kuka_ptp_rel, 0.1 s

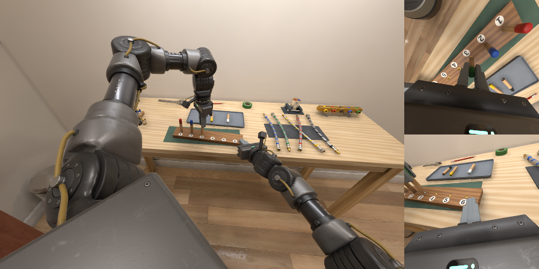R joints 60 -21 -80 49 -10 -14 -122, 593 353 33, 45 83 -33, 88 -47 0, 0. L joints 120 59 -127 89 -79 15 98, 497 527 86, 0 0 -100, 31 95 0, 14. Torso joints 650. Camera 103 64 535, 49 58 -65, 76 -64 0

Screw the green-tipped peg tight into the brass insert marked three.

L: PTP_REL {A1 0.34, A2 -0.01, A3 -0.59, A4 0.19, A5 0.39, A6 0.02, A7 -11.01}
L: GRIP(9.2)
